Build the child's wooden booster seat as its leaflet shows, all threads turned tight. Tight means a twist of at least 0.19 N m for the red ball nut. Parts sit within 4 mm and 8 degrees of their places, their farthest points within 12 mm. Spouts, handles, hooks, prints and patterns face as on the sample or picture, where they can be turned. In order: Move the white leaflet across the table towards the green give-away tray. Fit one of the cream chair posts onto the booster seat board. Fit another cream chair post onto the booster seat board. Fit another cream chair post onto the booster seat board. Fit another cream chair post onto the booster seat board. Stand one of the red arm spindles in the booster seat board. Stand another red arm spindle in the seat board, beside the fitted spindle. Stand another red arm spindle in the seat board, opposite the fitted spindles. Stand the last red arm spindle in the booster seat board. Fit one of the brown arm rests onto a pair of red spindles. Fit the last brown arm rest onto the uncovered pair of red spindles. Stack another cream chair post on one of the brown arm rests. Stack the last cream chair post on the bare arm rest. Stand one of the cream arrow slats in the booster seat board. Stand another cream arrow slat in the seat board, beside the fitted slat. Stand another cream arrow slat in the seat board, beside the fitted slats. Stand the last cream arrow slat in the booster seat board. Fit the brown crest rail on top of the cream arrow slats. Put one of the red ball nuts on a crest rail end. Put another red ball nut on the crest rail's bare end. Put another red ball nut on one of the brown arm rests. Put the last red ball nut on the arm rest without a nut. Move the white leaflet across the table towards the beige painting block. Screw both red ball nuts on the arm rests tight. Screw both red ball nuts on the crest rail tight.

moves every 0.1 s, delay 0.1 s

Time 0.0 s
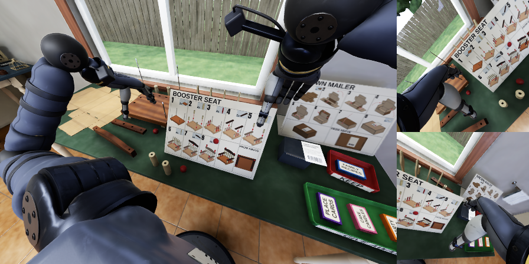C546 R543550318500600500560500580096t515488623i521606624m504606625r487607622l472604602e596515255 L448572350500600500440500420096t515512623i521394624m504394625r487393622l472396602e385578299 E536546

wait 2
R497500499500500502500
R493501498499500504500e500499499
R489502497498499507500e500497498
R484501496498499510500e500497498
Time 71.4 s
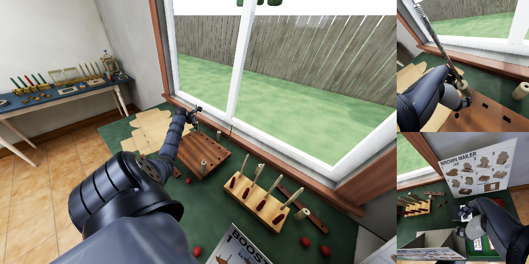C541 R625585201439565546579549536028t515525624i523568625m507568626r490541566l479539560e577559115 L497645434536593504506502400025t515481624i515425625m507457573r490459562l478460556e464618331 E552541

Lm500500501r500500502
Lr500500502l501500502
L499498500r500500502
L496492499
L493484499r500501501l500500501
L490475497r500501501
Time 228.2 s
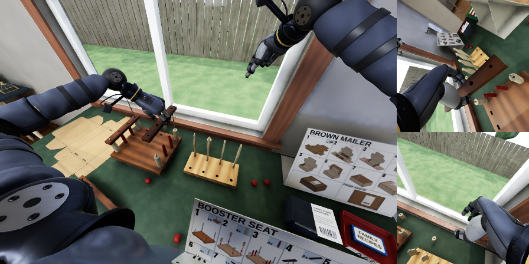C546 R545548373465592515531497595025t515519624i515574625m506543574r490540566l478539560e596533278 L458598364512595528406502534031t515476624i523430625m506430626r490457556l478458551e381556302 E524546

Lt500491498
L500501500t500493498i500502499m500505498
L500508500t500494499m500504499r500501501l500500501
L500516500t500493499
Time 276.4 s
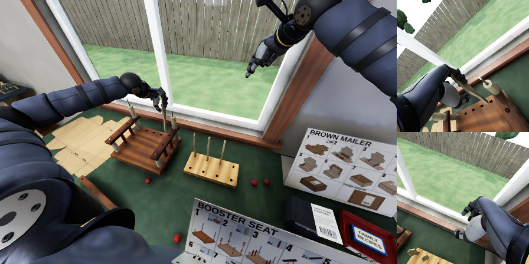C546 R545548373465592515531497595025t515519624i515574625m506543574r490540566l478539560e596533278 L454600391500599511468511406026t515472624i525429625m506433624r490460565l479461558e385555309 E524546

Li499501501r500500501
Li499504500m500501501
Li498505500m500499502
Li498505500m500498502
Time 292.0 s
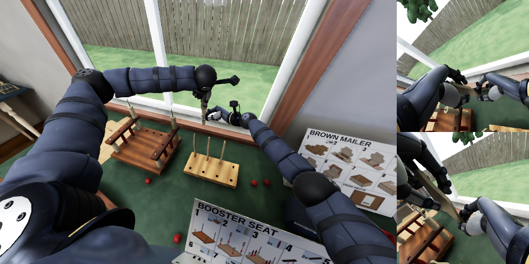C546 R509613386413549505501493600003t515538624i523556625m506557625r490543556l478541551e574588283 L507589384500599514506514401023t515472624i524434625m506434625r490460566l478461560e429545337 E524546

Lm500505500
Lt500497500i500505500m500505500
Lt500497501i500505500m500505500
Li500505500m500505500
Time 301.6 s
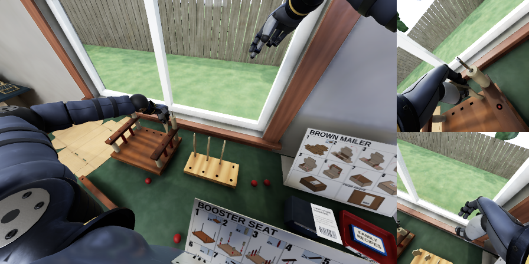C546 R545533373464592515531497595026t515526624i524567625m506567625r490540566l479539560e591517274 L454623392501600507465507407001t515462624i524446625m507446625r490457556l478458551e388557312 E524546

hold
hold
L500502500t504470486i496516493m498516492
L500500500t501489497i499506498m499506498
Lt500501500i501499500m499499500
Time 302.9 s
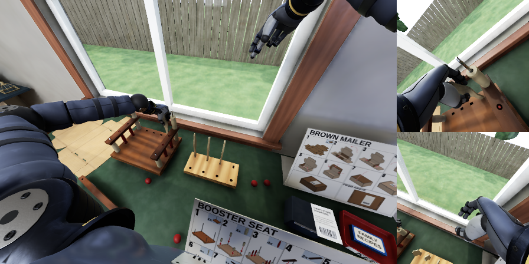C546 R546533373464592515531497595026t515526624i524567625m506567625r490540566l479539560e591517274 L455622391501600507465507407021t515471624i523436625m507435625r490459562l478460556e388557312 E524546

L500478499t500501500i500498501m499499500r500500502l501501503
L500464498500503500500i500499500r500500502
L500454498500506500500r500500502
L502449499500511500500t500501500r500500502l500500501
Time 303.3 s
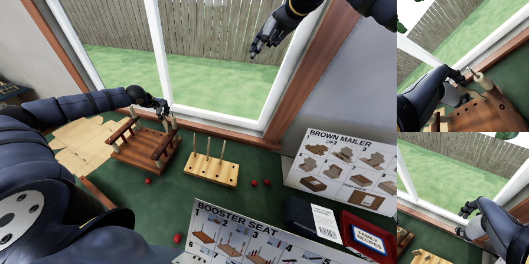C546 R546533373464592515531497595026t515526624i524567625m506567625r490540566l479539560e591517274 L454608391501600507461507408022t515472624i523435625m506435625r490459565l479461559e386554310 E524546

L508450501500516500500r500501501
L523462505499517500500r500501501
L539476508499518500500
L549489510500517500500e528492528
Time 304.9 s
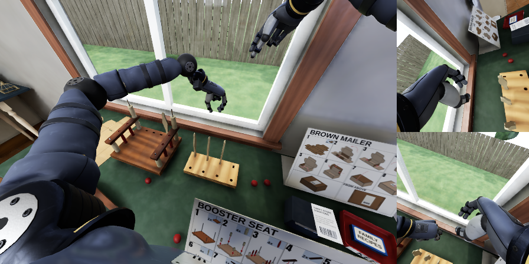C546 R546532373464592515531497595026t515526624i524567625m506567625r490540566l479539560e591517274 L520590371505600502401505485023t515472624i523435625m506434625r490460566l479462559e422550336 E524546

L520505451499516500500
L515519462499517500500e508508503
L510534474499518500500e509515503
L505544487499516500500e508523502
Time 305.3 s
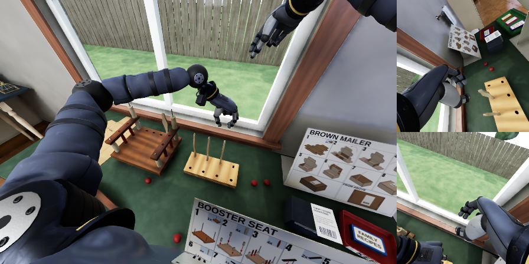C546 R545533373464592515531497595026t515526624i524567625m506567625r490540566l479539560e591517274 L528596352505600500401505511023t515472624i523435625m506434625r490460566l479462559e425553337 E524546

L502546497499512500500e507524501
L501537500500507500500
L500524500500503500500
L500511499
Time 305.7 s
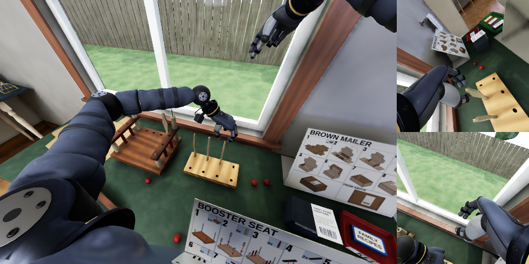C546 R546533373464592515531497595026t515526624i524567625m506567625r490540566l479539560e591517274 L529615350505600498404505527023t515472624i523435625m506434625r490460566l479462559e428563337 E524546

hold
L500500500
hold
hold
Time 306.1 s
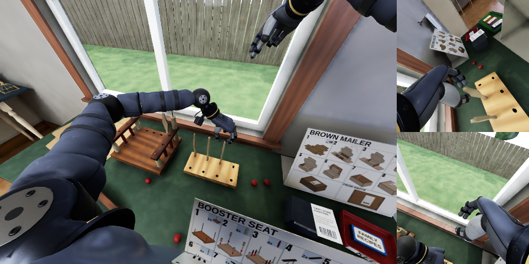C546 R546533373464592515531497595026t515526624i524567625m506567625r490540566l479539560e591517274 L529616350505600498404505527023t515472624i523435625m506434625r490460566l479462559e429563337 E524546

hold
L501508499
L502518499500501500500
L502524500
L502526501
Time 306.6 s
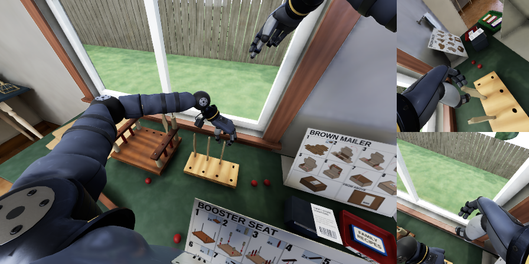C546 R546533373464592515531497595026t515526624i524567625m506567625r490540566l479539560e591517274 L529619350505600498404505527023t515472624i523435625m506434625r490460566l479462559e429565337 E524546

L502523500501500499500
L501518499e501506499
L500510499
hold
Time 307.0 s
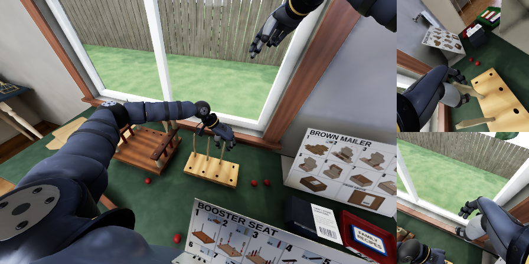C546 R546533373464592515531497595026t515526624i524567625m506567625r490540566l479539560e591517274 L530630350505600499404506528023t515472625i523435625m506434625r490460566l479462559e431570337 E524546

hold
Lt500495500i500503500m500505500
Li500504500
L500500500t500495500i500504500m500505500
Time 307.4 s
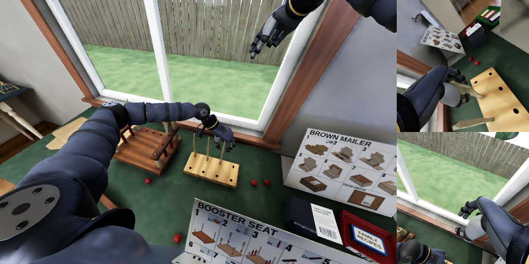C546 R546533373464592515531497595026t515526624i524567625m506567625r490540566l479539560e591517274 L530630350506600499404506528017t515469625i523437625m506438626r490460566l479462559e431570337 E524546

Lt500495500i500504500m500506500
Lt500495500i500504500m500505500
Lt500495500i500504500m500506500
Lt500495500i500504500m500506500
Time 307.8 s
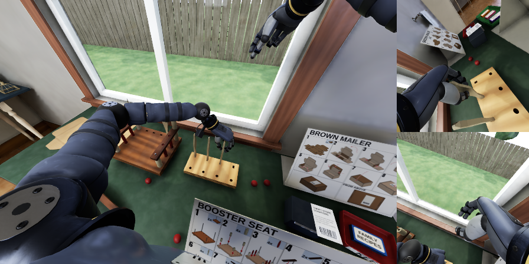C546 R546533373464592515531497595026t515526624i524567625m506567625r490540566l479539560e591517274 L530630350506600499404506528008t515464625i523441625m506443626r490460566l479462559e431570337 E524546

Lt500500499i500504500m500501499
L500500500t500500499i500505500
Lt500496499i500501500m500503499
Lt502479493i499506497m500511496r500500498l500499499
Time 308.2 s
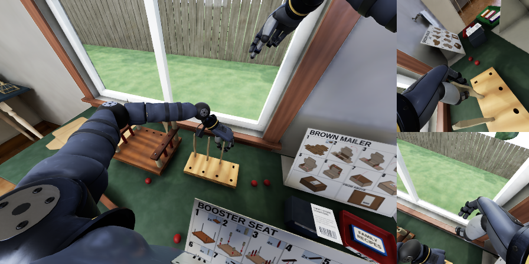C546 R546533373464592515531497595026t515526624i524567625m506567625r490540566l479539560e591517274 L530630350506600499404506528006t515465625i524445626m506444626r490460566l479462559e431570337 E524546

Lt504465484i497513493m499518491r500500497l501499498
Lt506457475i496519490m498522487l501500497
Lt506458476r500500497l501500497
Li497520490m498522486r500500497
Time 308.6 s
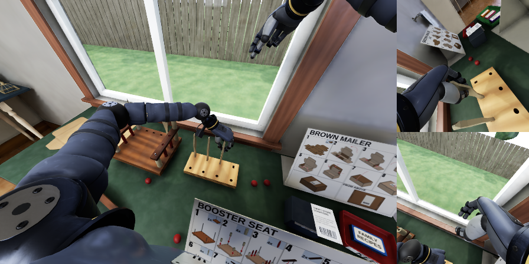C546 R546533373464592515531497595026t515526624i524567625m506567625r490540566l479539560e591517274 L530630350506600499404506528002t515461624i521444625m506445626r490460563l479461557e431570337 E524546

Lr500500497l500500498
Lt506460476r500500497l500500498
L500498500
L500490500r500499497l500499498
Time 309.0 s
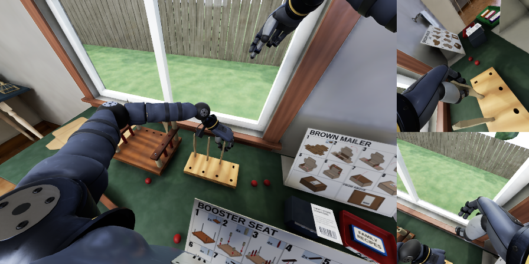C546 R546533373464592515531497595026t515526624i524567625m506567625r490540566l479539560e591517274 L530630350506600499404506528001t516461624i522445625m507445626r490460560l479461554e431570337 E524546

L501479501
L504471508500497500500
L508467517500493501500t504460477r499499498l500499499
L512470528500488501500e512484505
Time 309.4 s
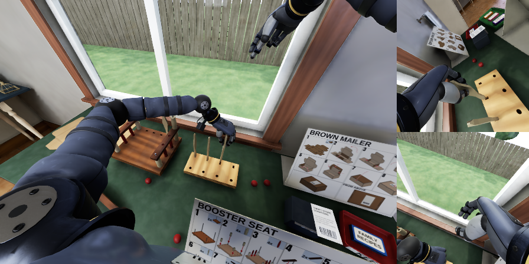C546 R546533373464592515531497595026t515526624i524567625m506567625r490540566l479539560e591517274 L532619354505600499403505523001t516461624i522444625m507445626r490459557l479460552e432565338 E524546

L510474537500485500500e513484505
L494480538500483500500r500498499l500499499e498487501
L474486534500482500500e482489497
L459491530500483500500e468490492
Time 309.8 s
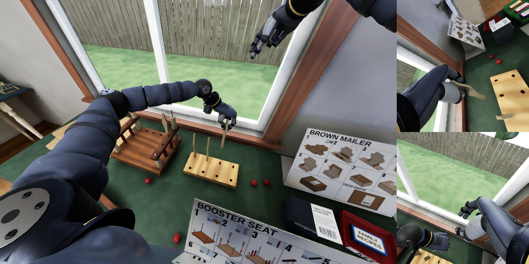C546 R546533373464592515531497595026t515526624i524567625m506567625r490540566l479539560e590517274 L531610368505600500400505501001t516461624i522444625m507445626r490458556l478459551e433560339 E524546

L453493526501484500500
L452494524501484500500
L453495524500484500500
L453495524500484500500
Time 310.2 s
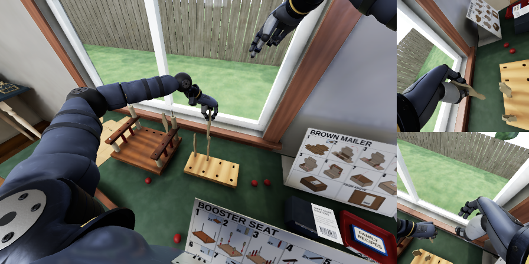C546 R546532373464592515531497595026t515526624i524567625m506567625r490540566l479539560e591517274 L511607380505600502403505476001t516461624i522444625m507445626r490457556l478458551e419557335 E524546

L453495525500484500500e473493486
L453495525500484500500
L453494524500484500500
L453495524500485501500
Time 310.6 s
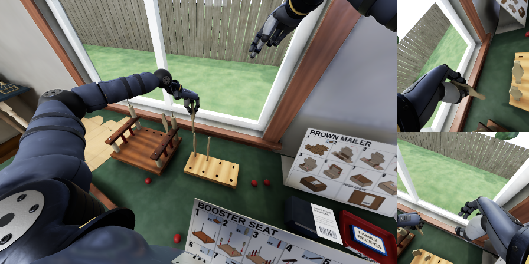C546 R546533373464592515531497595026t515526624i524567625m506567625r490540566l479539560e591517274 L490605391505600503412506453001t516461624i522444625m507445626r490457556l478458551e407555329 E524546

L453495525500485501500t503460477i498519491m497523486
L453495525500484500500
L452495524501484500500
L452495523501484501500i499520490m498522486e488495492
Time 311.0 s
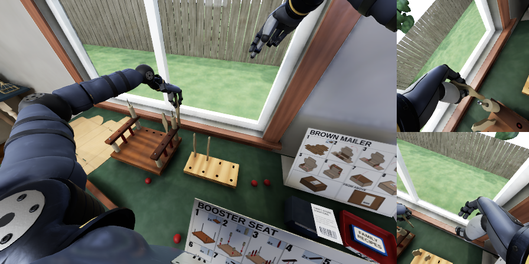C546 R546533373464592515531497595026t515526624i524567625m506567625r490540566l479539560e591517274 L469603402504600504426506433001t516461624i520444625m507446626r490457556l478458551e400555323 E524546

L453497518500483501500e490494491
L458505503500482500500
L464515486500483500500t502460477i496518492
L472522474500485500500
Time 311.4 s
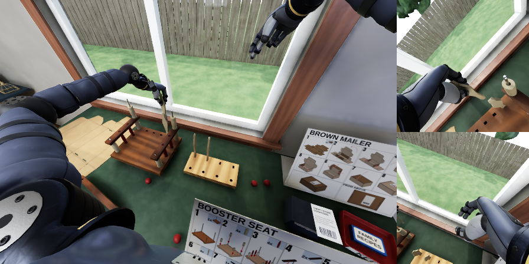C546 R546533373464592515531497595026t515526624i524567625m506567625r490540566l479539560e591517274 L447605405502600505448505415001t516461624i522444625m506446626r490457556l478458551e391554315 E524546

L481525471500487501500
L490524479500492501500i501524488m499520487
L497519491500497500500
L500512498t501461478m499520488
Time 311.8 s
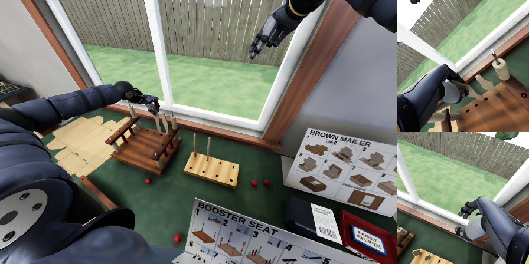C546 R546533373464592515531497595026t515526624i524567625m506567625r490540566l479539560e591517274 L442614397501600506460506409001t517461624i521443625m506447625r490457556l478458551e385555309 E524546

Lt500460477i497518491m498521487
Li496516493
hold
Li498518491m498523486
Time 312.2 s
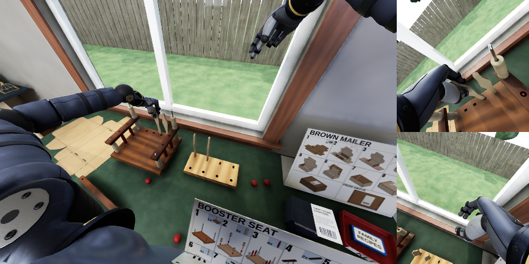C546 R546533373464592515531497595026t515526624i524567625m506567625r490540566l479539560e591517274 L442616397501600505460505409001t515461624i522445625m507445626r490457556l478458551e385556308 E524546

hold
L500500500i496516493
L499500499500499499500t505460477i494508496m498524484
L499502498
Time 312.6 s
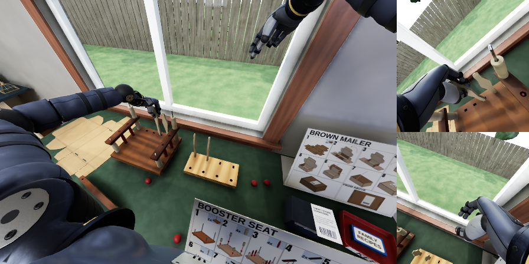C546 R546533373464592515531497595026t515526624i524567625m506567625r490540566l479539560e591517274 L442616396502600505460505408001t512461624i527447624m506444627r490457556l478458551e384556308 E524546

L499505499t507460478i494511495m498525484
L500507500t507461478i495515494m498526484
L501507500t507462478i495516492
L500506499
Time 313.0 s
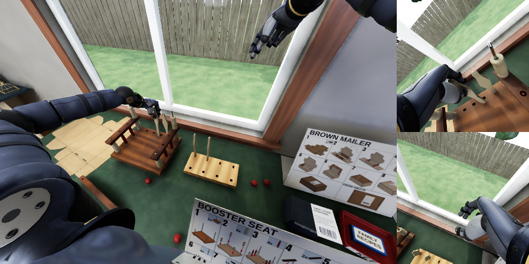C546 R546533373464592515531497595026t515526624i524567625m506567625r490540566l479539560e591517274 L442618397502600506461506408001t512460624i525445625m506444627r490457556l478458551e384556308 E524546

hold
Li496518492
hold
Lt508462478i499521490
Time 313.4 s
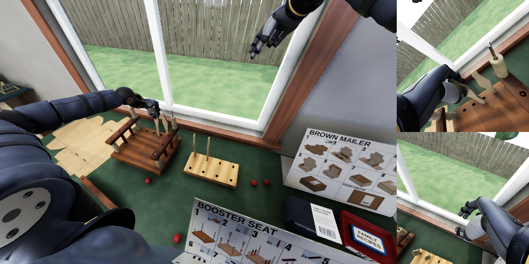C546 R546533373464592515531497595026t515526624i524567625m506567625r490540566l479539560e591517274 L442618397502600506461506408001t513460624i517443625m506444627r490457556l478458551e384556308 E524546

L499503499t507463479i502525488m499524485
L499500499
L499497500t504463479i499522489
L500494500t503462478i496518491m498524484
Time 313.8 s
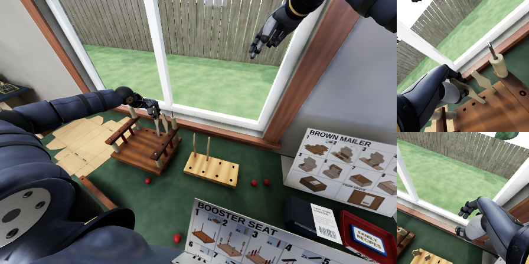C546 R546533373464592515531497595026t515526624i524567625m506567625r490540566l479539560e591517274 L441618396502600505461506408001t516461624i523444625m507445626r490457556l478458551e384556308 E524546

L500494500
Li499522489m498523485
Li502525487m499520487
L500499500
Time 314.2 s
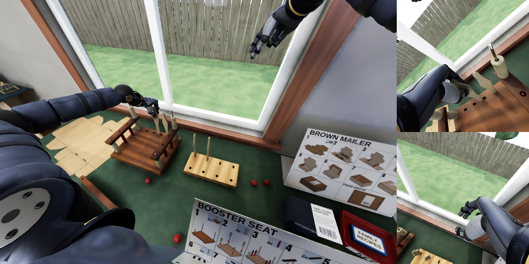C546 R546533373464592515531497595026t515526624i524567625m506567625r490540566l479539560e591517274 L441616396502600505461506408001t517461624i519443625m506448625r490457556l478458551e384556308 E524546

Lt500461478i498521490
L501495500t500460477i497518492
L502486499i496516493m498521487
L502480499500502499500i496515493
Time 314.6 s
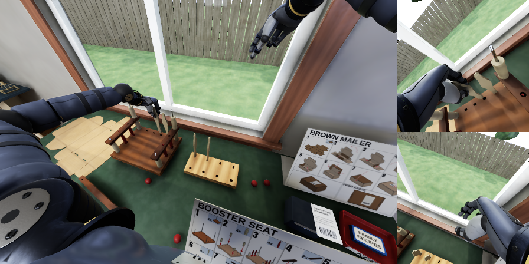C546 R546533373464592515531497595026t515526624i524567625m506567625r490540566l479539560e591517274 L442615396502600505461506408001t516462624i524445625m506447625r490457556l478458551e384556307 E524546

L501479500500505499500i497518491
L499487500499510498500
L498499500499515496500i496515493
L498508501499516496500i495512494m498523485
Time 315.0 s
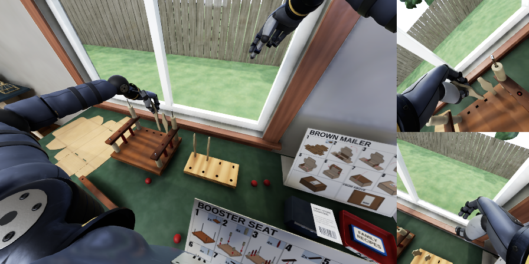C546 R546533373464592515531497595026t515526624i524567625m506567625r490540566l479539560e591517274 L442608396505600504450506413001t515462624i526446624m506446626r490457556l478458551e384555307 E524546

L498512501499515496500
L498515500500512497500
L499517500500507498500i495515493
L500513500
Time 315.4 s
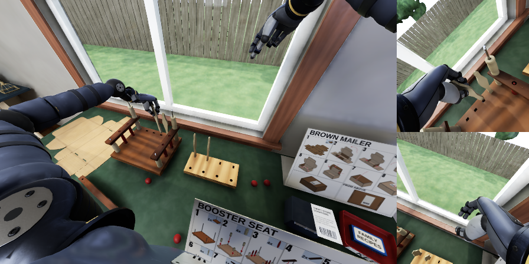C546 R546533373464592515531497595026t515526624i524567625m506567625r490540566l479539560e591517274 L441615396511599501434508425001t515461624i525445625m506446626r490457556l478458551e385557308 E524546

L500506500
Lt504461478i496517492
hold
Li498519491
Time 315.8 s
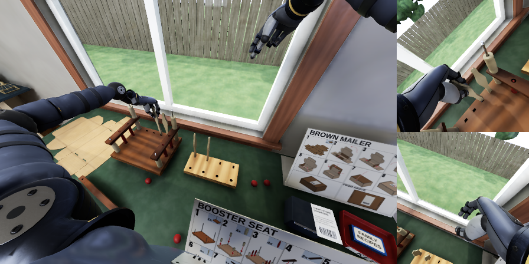C546 R546533373464592515531497595026t515526624i524567625m506567625r490540566l479539560e591517274 L441616396511599501434508426001t515461624i519444624m506447625r490457556l478458551e385557309 E524546

L500495499i500522490m499521487
L500486500t501460477i501524488m499519488
L500480500501498501500
L500479500501495501500i498519491
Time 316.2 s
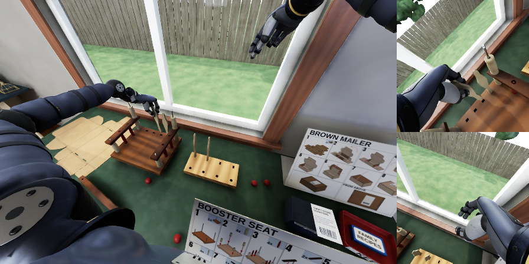C546 R546533373464592515531497595026t515526624i524567625m506567625r490540566l479539560e591517274 L441613396511599501434508425001t517462624i522445625m506448625r490457556l478458551e385557308 E524546

L500486499500491501500i497516492m499520487
L501498499500486502500t500459477i497515493
L501509499501484502500
L502514499501485502500
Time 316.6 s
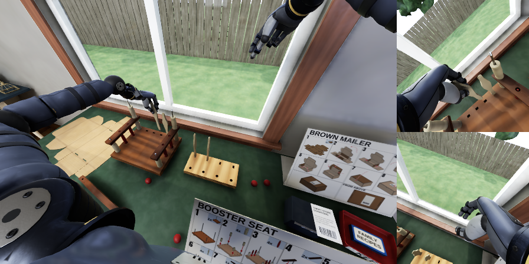C546 R546533373464592515531497595026t515526624i524567625m506567625r490540566l479539560e591517274 L441609396508600504447508415001t516462624i524445625m506447625r490457556l478458551e383555307 E524546

L502515499500488501500
L502516499500493500500i495514494
L500513500
L500506500
